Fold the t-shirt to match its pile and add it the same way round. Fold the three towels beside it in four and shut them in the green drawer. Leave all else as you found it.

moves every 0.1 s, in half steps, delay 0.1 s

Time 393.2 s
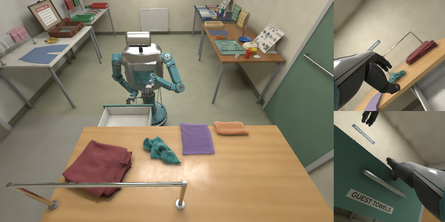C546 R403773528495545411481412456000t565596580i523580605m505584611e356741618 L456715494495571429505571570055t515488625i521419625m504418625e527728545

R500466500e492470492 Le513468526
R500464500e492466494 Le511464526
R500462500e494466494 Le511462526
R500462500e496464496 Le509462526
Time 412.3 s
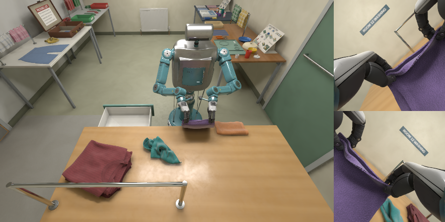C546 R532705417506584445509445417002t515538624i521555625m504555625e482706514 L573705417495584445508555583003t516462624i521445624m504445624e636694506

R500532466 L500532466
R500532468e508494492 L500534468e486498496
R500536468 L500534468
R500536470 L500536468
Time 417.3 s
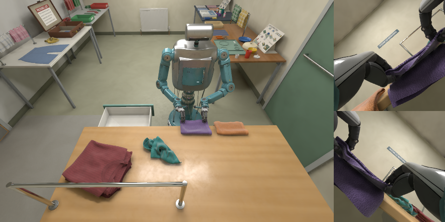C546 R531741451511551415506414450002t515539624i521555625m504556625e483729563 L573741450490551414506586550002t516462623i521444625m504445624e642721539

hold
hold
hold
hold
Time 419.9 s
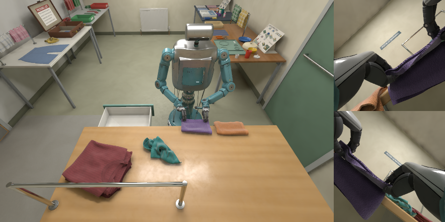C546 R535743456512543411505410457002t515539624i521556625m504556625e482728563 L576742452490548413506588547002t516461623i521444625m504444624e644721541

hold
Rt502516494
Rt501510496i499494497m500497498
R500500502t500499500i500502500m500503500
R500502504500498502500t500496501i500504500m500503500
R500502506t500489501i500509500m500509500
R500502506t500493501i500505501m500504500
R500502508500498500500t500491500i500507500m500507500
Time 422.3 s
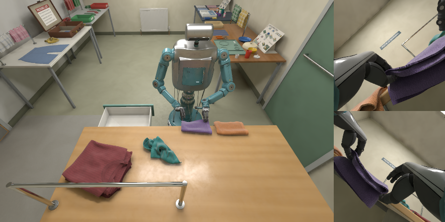C546 R533749465517532407506405469051t515514625i521580626m504580625e476727563 L576742452490548413506588547002t516461623i521444625m504444624e644721541

R502514480496500500500t500498500i500501500m500502500
R502512470496500500500t500494500i500506500m500507500
R504508466t500498500i500502500m500502500
R506508466t500493500i500508500m501507500
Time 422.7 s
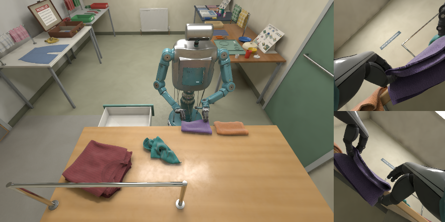C546 R533752461517529406506404472061t515509625i521585626m504585626e479727558 L576742452490548413506588547002t516461623i521444625m504444624e644721541

R504506466500500500500t500489500i500511500m501511500
R504502464t501485500i500514500m500516500
R504502462t500487499
R504502464i500506499
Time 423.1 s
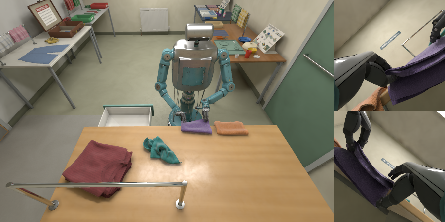C546 R534753454517528406505404473085t515497625i522598626m504597626e483727551 L576742452490548413506588547002t516461623i521444625m504444624e644721541

R504502466500500500500t500497499
R504500472m500501500
R504500478
hold
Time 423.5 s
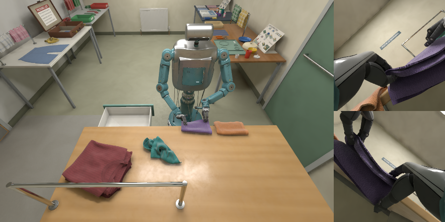C546 R535753446517528405505404473096t515490623i522601626m504604626e487726544 L576742452490548413506588547002t516461623i521444625m504444624e644721541

hold
R500500500
hold
R500500500 L502500500
R500500506
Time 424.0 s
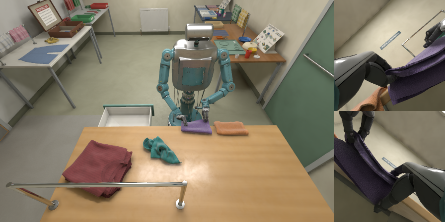C546 R536753445517528406505404473096t515490623i522601626m504604626e487726544 L577742452490548413506588547002t516461623i521444625m504444624e644721541

R498498510t500501501i500501500m500499500
R498496514502500500500
R498494516t500502501m500498500
R500496520502500500500t500506502m501500500
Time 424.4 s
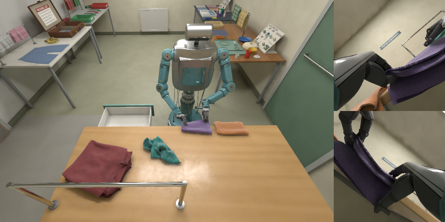C546 R535753447517529406505404472096t515490624i522602625m504603626e486726546 L577742452490548413506588547002t516461623i521444625m504444624e644721541

R498496520t500510502i499497501m500499500e492506526
R498494516502500500500t500501500i499500500m500501500
R498494512t500503501i500497501m500498500
R498494508502500500500t500497499i500501500
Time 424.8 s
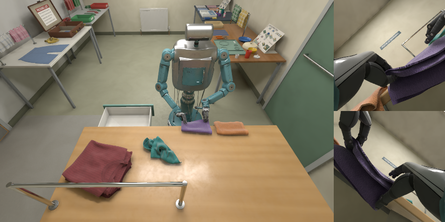C546 R535751451517530406506405470091t515496625i521601626m504603626e483727551 L577742452490548413506588547002t516461623i521444625m504444624e644721541

R500494506t500501500i500498500m500496500
R500494504502500500500t500500499i500499499m500496499
R500494502t500504499i500497499m500493499
R500494502502500500500t500507500i500496499m500495500
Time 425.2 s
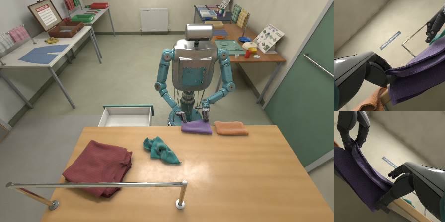C546 R535750452517532407506405469086t515496625i521596627m504598625e482727553 L577742452490548413506588547002t516461623i521444625m504444624e644721541

R500494502t500507500m500494501
R500494502502500500500t500495500i500492499m500494500
R500494500502500500500t500489499i500491499m500493500
R498494500502500500500i500492500
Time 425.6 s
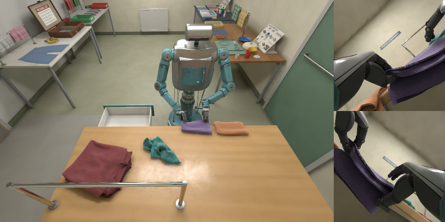C546 R535749453517533407506406467076t515499625i521589626m504591625e481727554 L577742452490548413506588547002t516461623i521444625m504444624e644721541

R500494502502500500500t500495499m500493500
R500494504502500500500i500495500m500495500
R500494502502500500500m500493500
R500492502502500502500i500496500
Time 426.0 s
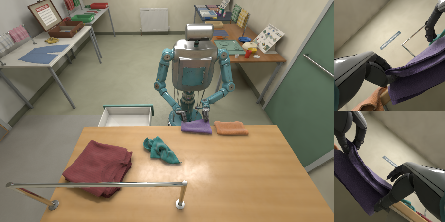C546 R535748453517534408506406466076t515492624i521582626m504584625e480727555 L577742452490548413506588547002t516461623i521444625m504444624e644721541

R500492502502500502500i500495500m500493500
R498492502502500500500i500495500
R498494502502500500500i500493500m500493500
R500496502502500500500
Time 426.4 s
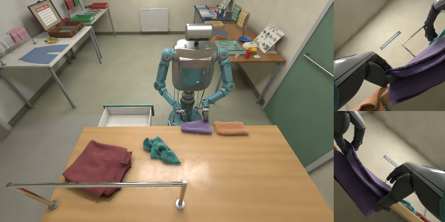C546 R534746454517536408506407464069t515492624i521575626m504576625e479727557 L577742452490548413506588547002t516461623i521444625m504444624e644721541

R500496502502500500500i500493500m500493500
R500494502504500500500i500494500
R500494502504500500500i500492500m500493500
R500496500504500500500
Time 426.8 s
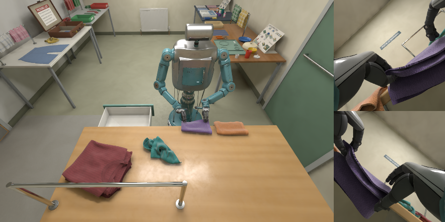C546 R534745454517538409506408462062t515492624i521568626m504569625e479727558 L577742452490548413506588547002t516461623i521444625m504444624e644721541

R500498500i501494500m500495500
R500498502502500502500i501494500m500495500
R498498502502500502500m500495500
Rt500504501i500498499m500499500
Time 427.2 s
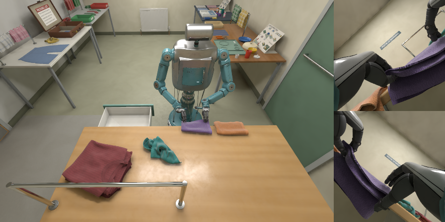C546 R534745454516540410507408460055t515491624i522561626m504563625e479727559 L577742452490548413506588547002t516461623i521444625m504444624e644721541

Rt500512502i499495498m500498499
Rt500506500i499500500m500498500
Rt500508499
Rt500507499i500501501m500498500
